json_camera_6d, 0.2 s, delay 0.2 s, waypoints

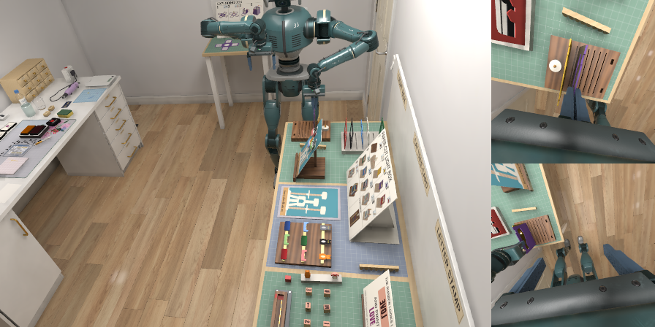R 86 -492 1906, 13 75 65, -98 -1 22, 110. L 372 -307 2016, 12 79 61, -97 -2 22, 2. Base. Camera 1283, -13 -75 -65
{"right": {"position": [0.086, -0.492, 1.906], "rotation": [-0.171, 0.660, -0.731, -0.976, -0.013, 0.216], "gripper": 0.110}, "left": {"position": [0.372, -0.307, 2.016], "rotation": [-0.184, 0.618, -0.765, -0.975, -0.016, 0.222], "gripper": 0.002}, "base": [0.000, 0.000, 0.000]}

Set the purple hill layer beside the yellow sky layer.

{"right": {"position": [0.086, -0.492, 1.906], "rotation": [-0.171, 0.660, -0.731, -0.976, -0.013, 0.217], "gripper": 0.110}, "left": {"position": [0.378, -0.295, 2.019], "rotation": [-0.184, 0.618, -0.765, -0.975, -0.016, 0.222], "gripper": 0.003}, "base": [0.000, 0.000, 0.000]}
